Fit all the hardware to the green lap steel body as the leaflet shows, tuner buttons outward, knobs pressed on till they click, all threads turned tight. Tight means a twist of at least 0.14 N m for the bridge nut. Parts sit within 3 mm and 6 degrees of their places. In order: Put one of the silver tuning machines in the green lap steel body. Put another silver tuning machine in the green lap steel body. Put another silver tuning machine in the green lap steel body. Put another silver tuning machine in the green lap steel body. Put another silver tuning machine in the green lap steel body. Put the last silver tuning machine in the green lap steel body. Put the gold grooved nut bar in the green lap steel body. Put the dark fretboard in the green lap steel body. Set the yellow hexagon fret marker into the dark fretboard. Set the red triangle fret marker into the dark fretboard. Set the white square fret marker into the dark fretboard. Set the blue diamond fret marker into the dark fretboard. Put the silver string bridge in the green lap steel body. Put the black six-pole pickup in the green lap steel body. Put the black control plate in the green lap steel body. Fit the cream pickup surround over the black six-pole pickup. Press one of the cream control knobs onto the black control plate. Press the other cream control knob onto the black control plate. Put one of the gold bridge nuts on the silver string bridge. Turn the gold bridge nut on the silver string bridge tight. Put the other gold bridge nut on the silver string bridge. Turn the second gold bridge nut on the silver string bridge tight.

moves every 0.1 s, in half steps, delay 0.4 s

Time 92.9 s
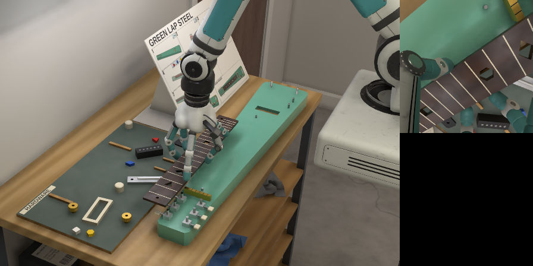C533 R508724574499600500411499545061t500462646i608464632m523531646r478531646l391464632e551571558

R536520535
R514522514
R503516501
hold
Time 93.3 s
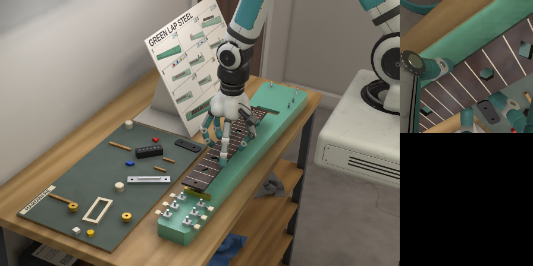C533 R528725589499600500411499545061t500462646i608464632m523531646r478531646l391464632e560568569

hold
hold
hold
R501500502
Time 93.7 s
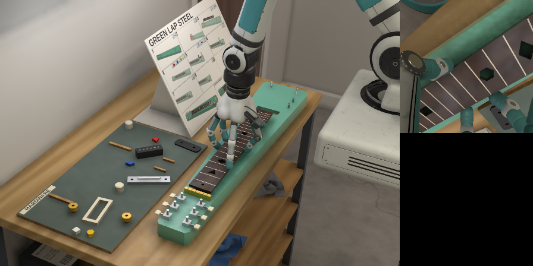C533 R531730592500600500411500545061t500462646i608464632m523531646r478531646l391464632e559571573

R501502502
R503504501
R502504499
R502502499
R500502500
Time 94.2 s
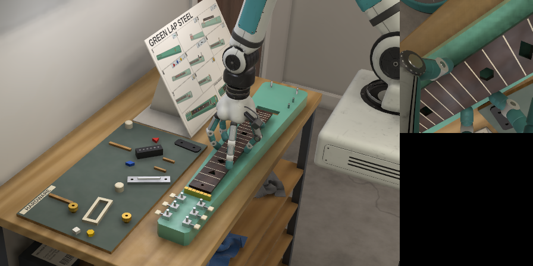C533 R531730593500600500411500545061t500462646i608464632m523531646r478531646l391464632e559571573

R503502501
R503502501
hold
hold
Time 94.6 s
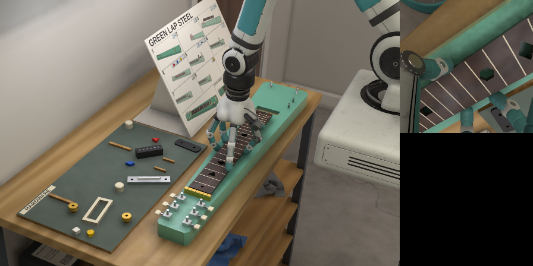C533 R531731592500600500411500545061t500462646i608464632m523531646r478531646l391464632e558572574

R502496499t500507498m499495499r502495499l499500499
Rt500503499m499498499r501498499
Rt500499500m500501500r499500500l500499500
Rr499500500l500500501
Rm501501500r499501500
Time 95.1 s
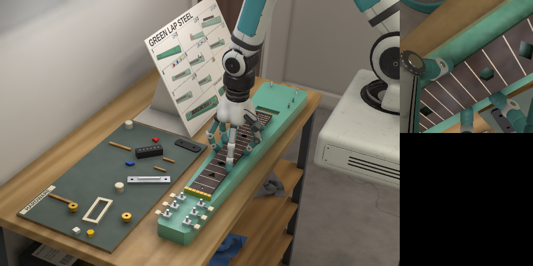C533 R531732593500600500411500545061t500462646i608464632m523531646r478531646l391464632e558572574

Rt500499500
Rt500497500i503500499m502502500r498503500l498500498
R503496501t500497500i504499498m502502500l497499497
R503488501r498502500
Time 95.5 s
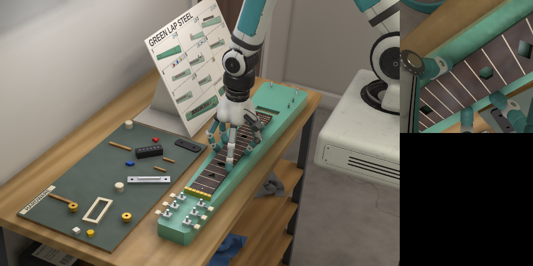C533 R531731592500600500411500545063t500460647i608464632m523532646r478532646l390464632e558572574

R503476501t500499500i501500499l496499496
R502462499
R502452499i501500499
R502458499l498499498
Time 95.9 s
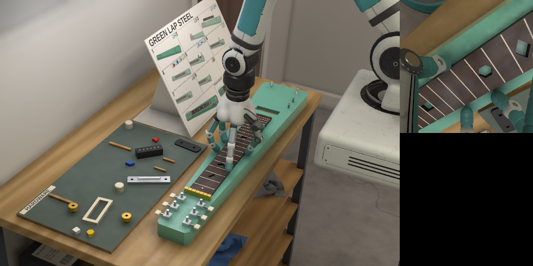C533 R531731593500600500411500545069t500458647i612463630m525534646r476534646l391465633e558572574

R503470501i503499497
R503484501
Rl496499496
hold
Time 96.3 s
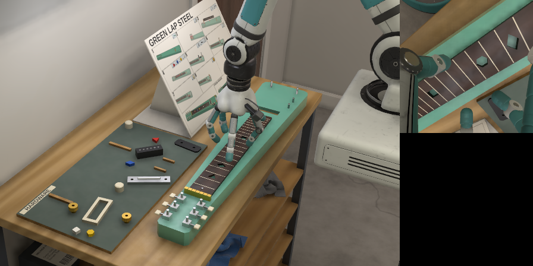C533 R531723593500600500411500545070t500457647i611464631m525535646r475535646l391465632e563567571

hold
hold
hold
Rt500495502m503504502r497504502
Rt500481504m511515504r489515504
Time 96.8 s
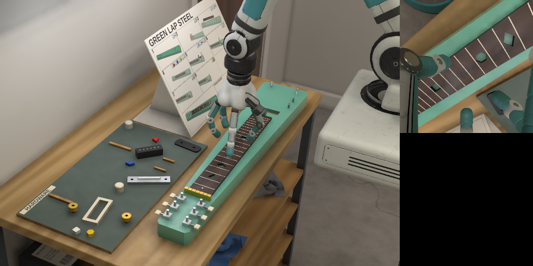C533 R531720593500600500411500545070t500457647i612464630m525535646r475535646l391465632e566564569

Rt500470503m520528503r480527503
Rt500465499m522530499r478529499
Rt500473496m517523496r483523496
hold
Rt500493498
hold
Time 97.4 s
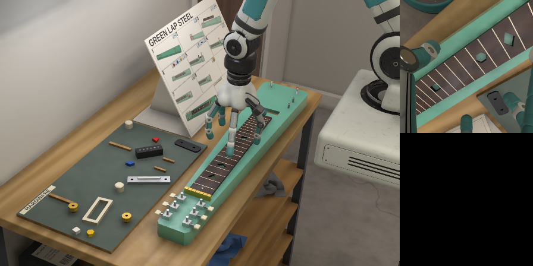C533 R531720593500600500411500545121t500432651i612464630m540555651r460555651l391465632e566564569

hold
R502478499t500503500i501500499r500499500
R496460495500502500500t500509500m498497500r502497500
R474460474500510500500t500512500m496494500r504494500
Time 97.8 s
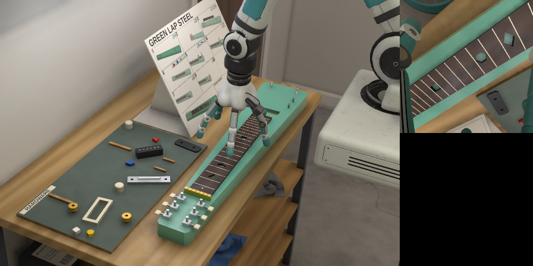C533 R531720593500600500411500545158t500411647i612464630m552572647r447572647l391465632e566564569

R449474450500520500500t500511500m494492500r506493500
R427486433498530501500t500508499m494492499r506492499
R416494422498534501500t500505499m494492499r506492499
R412498418500536500500t500504500m494492500r506492500
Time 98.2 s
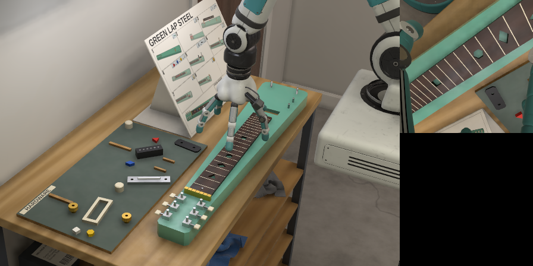C533 R530715592500600500411500546156t500417647i611464631m551570647r449570647l391465632e568562567

R414498417500536500500t500504500m494492500r506492500
R414500419498536501500t500506500m494491500r507491500
R412498419499536503500t500507500m493491500r507491500
R412498419499536503500t500508500m493491500r507491500
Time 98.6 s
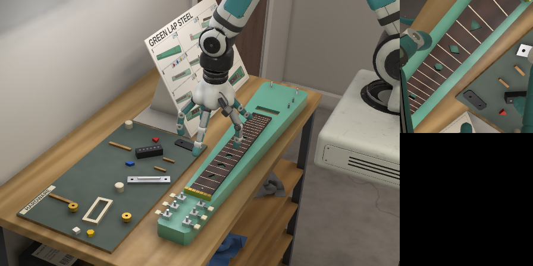C533 R516712579500600500422500562133t500427646i611464631m544561647r456561647l391465632e564562559

R412498419498536501500t500508500m493491500r507491500
R414498419498534501500t500507500m493491500r507490500
R412498419499534503500t500507500m493490499r507490499
R412502419499536503500t500508500m493490495r507490495
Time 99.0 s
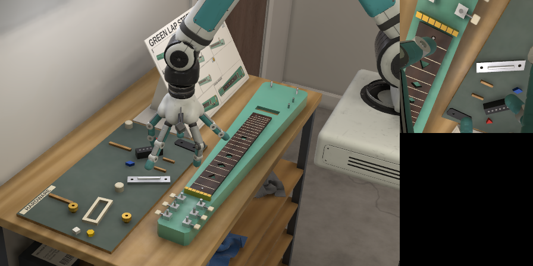C533 R494712559500600501444499583108t500435646i611464631m535549647r465549647l391465632e555567550

R414508419498536501500t500509500m493490491r506491491
R417522420498534501500t500510500m494491489r506491489
R419536425499534503500t500511496m494492491r506492491
R427556433499530503500t500511492m495492495r506492495
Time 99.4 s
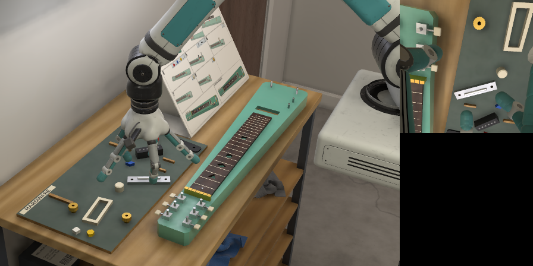C533 R474712541500600501467500594083t500444646i611464631m527537646r473537646l391465632e546574541

R437570442499526503500t500511489m494492498r506491498
R460576460499518503500t500510490m494492499r506492499
R479570481499508503500t500510494m496495499r503495499
R496550495t500508498m497495500r503496500
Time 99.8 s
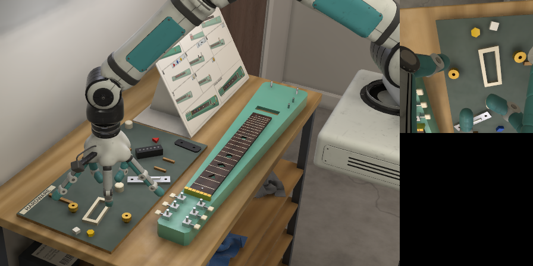C533 R456719524501600500492500600055t500458644i611464631m518526634r481526634l391465632e535588533

R500530500t500507500m497496500r503496500
R503512501t500505500
R503502503500500500500t500505500
Rt500506500
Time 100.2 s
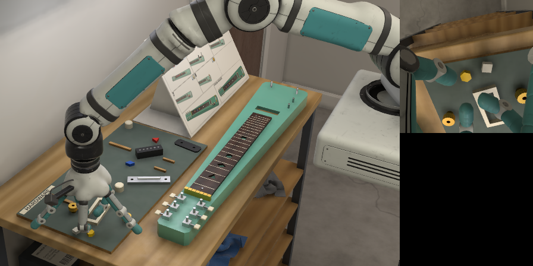C533 R448734517500600500503500600032t500471633i611464631m513517633r487517633l391465632e527605528

Rt500501499
R503498501t500502498i501500499m499498498r501498498l498499498
R504504498500492500500t500502500i503499497m500501500r500501500l496498496
R504510498500486500500i503499497m500501500r500501500
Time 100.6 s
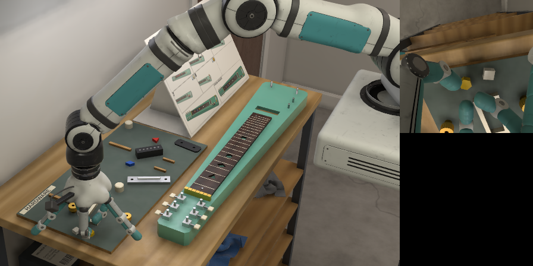C533 R448737517500600500503500600022t500478633i611464631m510514633r490514633l391465632e526609528

R504514500
R503514501501496502500
R503512501
R503506501
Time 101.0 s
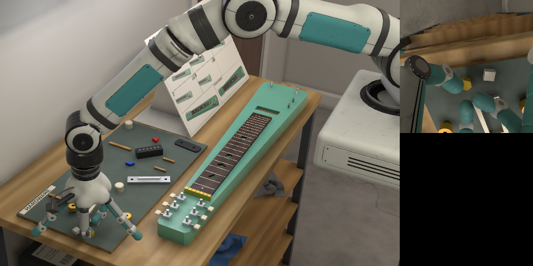C533 R448738516500600500500500600019t500482632i611464631m510514632r490514632l390464632e526609528

hold
hold
R503498501t500502500i501499499m500499500r500499500l499500499
R503500501t500505500m498496501r502496501
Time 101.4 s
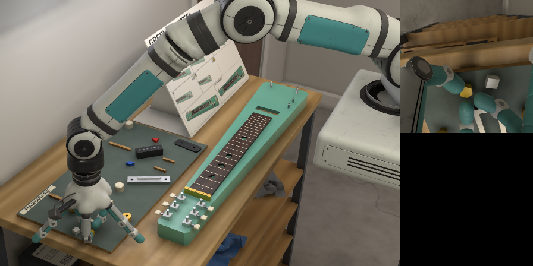C533 R448741516500600500496500600019t500482633i612464630m510514632r490514632l388463630e525611528

Rt500505500
Rt500505500i501500499m497496500r503496500
Rt500501499m499499499r501499499
Rt500502497i499500500m498498497r502498497l499500499
Rt500503497i498501502m498497497r502498497l501501501
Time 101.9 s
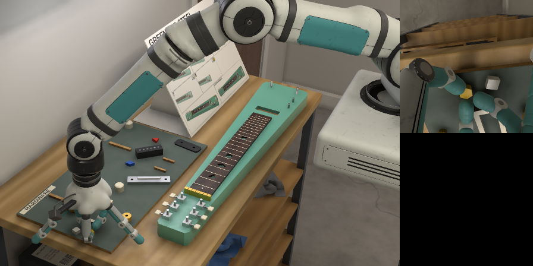C533 R448742517500600500496500600014t500486633i612463630m509512633r491512633l389464631e525612528

Ri496501503l503501503
Ri496501503l504501504
R503496501t500504497i495502504r502497498l505501504
R503492501i497501502m497497497l506502504
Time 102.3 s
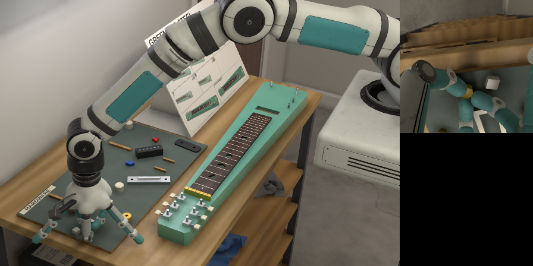C533 R448742517500600500496500600011t500487632i610464632m508511633r492511632l390464632e525612528

R503490501i499501501l504501503
R503486501i500501500l503501502
R503482501i501500499l505502503
R504468500l503501502
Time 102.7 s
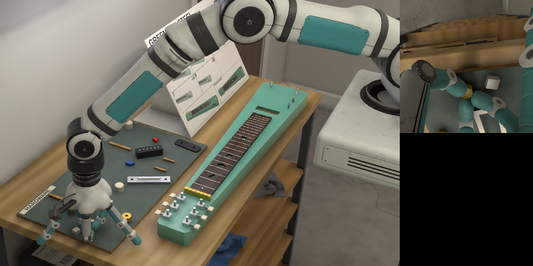C533 R448742517500600500496500600011t500487632i602467638m508511632r492511632l395466636e525612528

R509454505l504501502
R524438520l504501502
R544432538
R567444557l504501502
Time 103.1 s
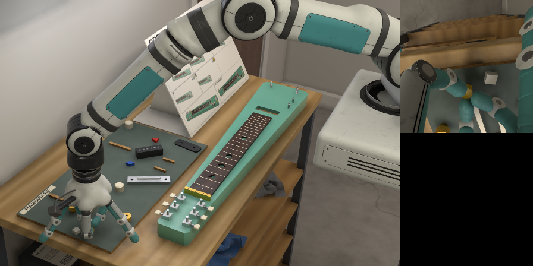C533 R448739517500600500496500600011t500487632i597469642m508511632r492511632l402468641e525610528

R586466571499500498500
R593484578i504498497l504501502
R595494582
R597498581
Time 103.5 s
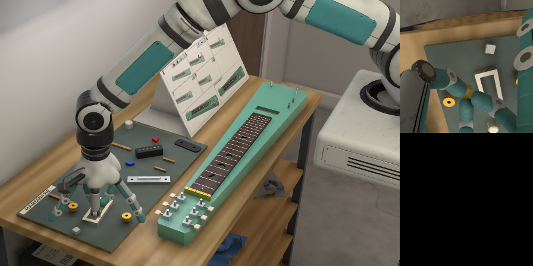C533 R454726522499600500496500600011t500487632i596469643m508511632r492511632l406469643e530597530

R597498581500498500500
R596498579
R596498579
R595498582
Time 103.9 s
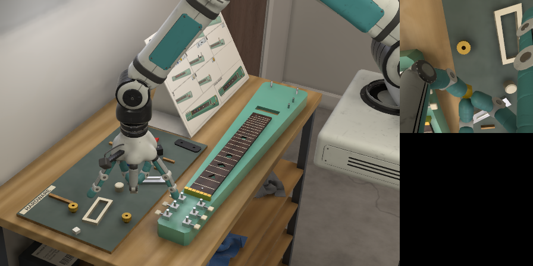C533 R474723539500600500496500600011t500487632i596469643m508511632r492511632l409470645e538583538

R595498582502498499500
R596500579
R596500579
R596498579
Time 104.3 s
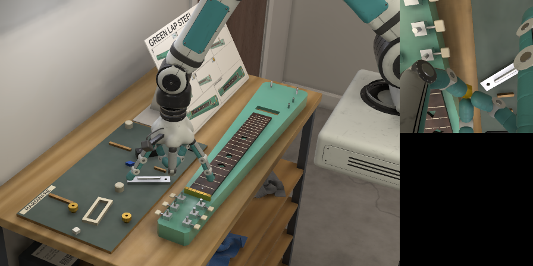C533 R494723556499600499495501600011t500487632i596469643m508511632r492511632l410470645e546574548

R592502576
R574518563
R550534542
R526534520501498497500
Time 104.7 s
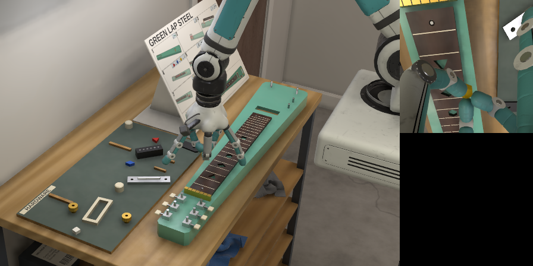C533 R514723573499600500494500600011t500487632i596469643m508511632r492511632l410470645e554569558

R509526507
hold
R502504499
hold
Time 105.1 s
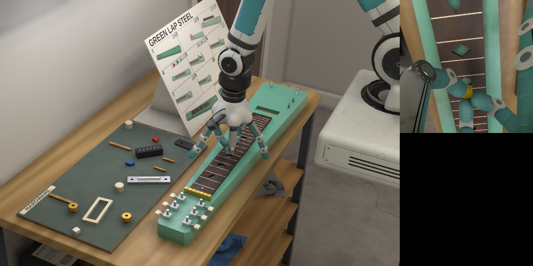C533 R528728585499600500494500600011t500487632i596469643m508511632r492511632l410470645e558569568

hold
hold
hold
R503498501
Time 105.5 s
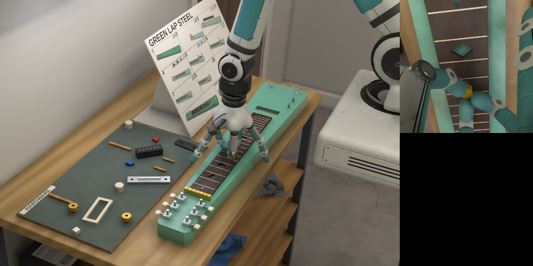C533 R528731585500600500494500600011t500487632i596469643m508511632r492511632l410470645e556571570

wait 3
R503500501
R503504501502500499500
R502504499
R502504499
R503504501
R503504501
hold
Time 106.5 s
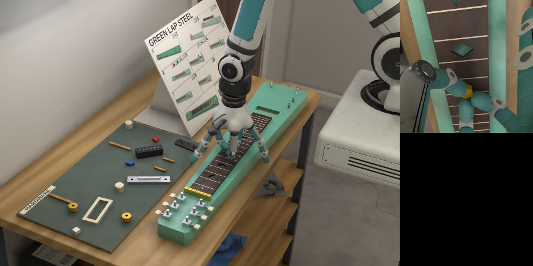C533 R528732585501600501494499600011t500487632i596469643m508511632r492511632l410470645e555572570

R502502499
hold
hold
hold
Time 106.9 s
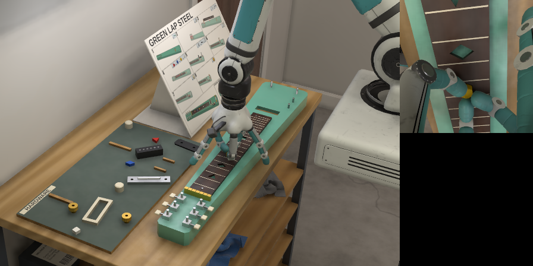C533 R528733585501600501494499600011t500487632i596469643m508511632r492511632l410470645e555573570

R503500501t500502499i502499499m498499499r501498499
R503502501t500499500i501500500m500499500r500499500
Rm500501500r500501500
Rt500499500m501501500r499501500
Rt500498500i503499498m502502500r498502500l496499498
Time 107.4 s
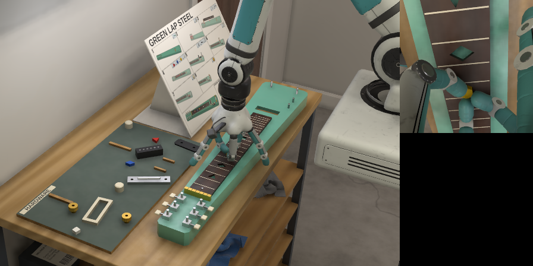C533 R528733585501600501494499600011t500487632i596469643m508511632r492511632l410470645e554573570

Rt500497500i510497493r499502500l487496492
R501496502i514495490l486496491
R495482504500502500500m500501500l487496491
R487468510500506500500i505498496l489497492
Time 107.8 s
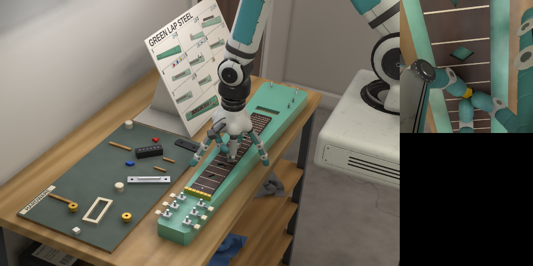C533 R528734585501600501494499600013t500486632i595469643m509512632r491512632l410470645e554573570

R460472523500516500500i504499497l492497493
R432486539500526500500i504499497
R411496552500532500500i504499496l498499498
R401498558499536503500i504499496l498500498
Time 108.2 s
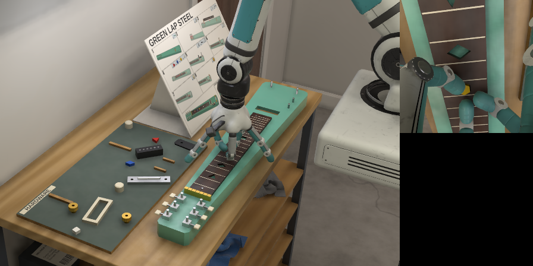C533 R527731586501600501495499600017t500484632i606465635m510513632r491513632l394466635e555573570

R399498559499538503500l496499496
R399498559501538502500i503499498
R399500559501536502500
R405506557501534502500
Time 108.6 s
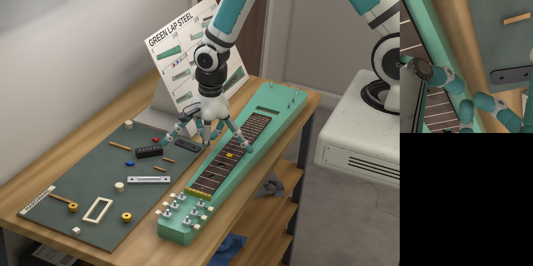C533 R511729595501600501514499599017t500483632i610464632m510513632r491513632l390464632e553575571

R425522544499528503500
R451538529499518503500
R479538513501508502500
R495526504
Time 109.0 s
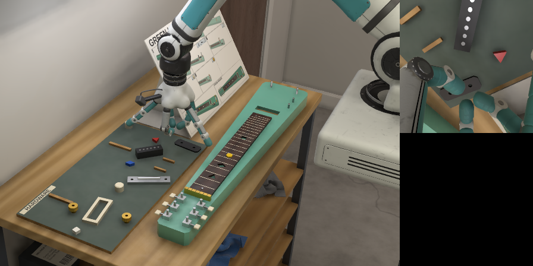C533 R489729607501600500541500591017t500483632i613463629m510513632r491513632l387463629e546585575

R503510501
hold
hold
R502500499
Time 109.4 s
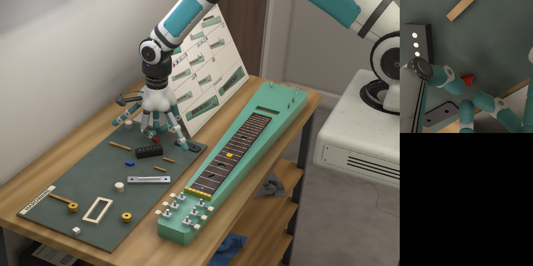C533 R480736612500600500552500586017t500483632i611464631m510513632r491513632l387463629e540597579

R502500499500502500500
R503504501500504500500
R503510501500504500500
R503514501
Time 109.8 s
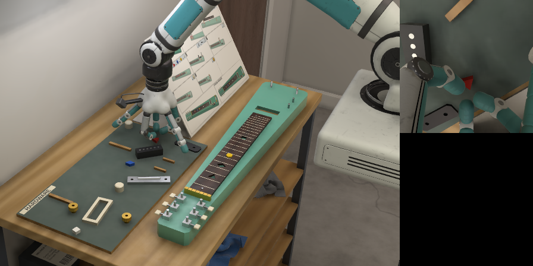C533 R480737613500600500551500586017t500483632i611464631m510513632r491513632l387463629e539598579

R501514502500502500500
R503512501
R502506499
R502500499
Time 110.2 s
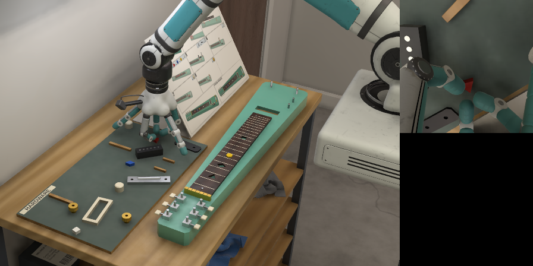C533 R480739613500600500553500585017t500483632i611464631m510513632r491513632l387463629e539599579

hold
hold
R503500501t500503500m498497500r502497500
Rt500504500m497496500r503496500
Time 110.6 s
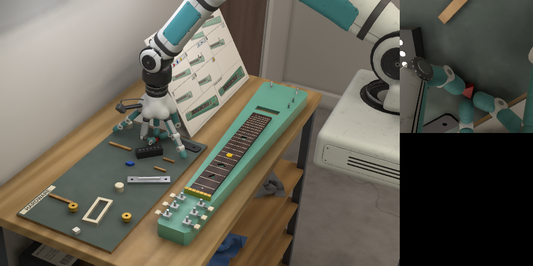C533 R480741613500600500554500584017t500483632i611464631m510513632r491513632l387463629e538601580

Rt500504500m497496500r503496500
Rt500504501m497496500r503496500
Rt500501500m499499499r501499499l500500501
Rt500502498i500500499m498498497r502498497l502501502
Rt500504495i497501503m497496495r503497495l506502505
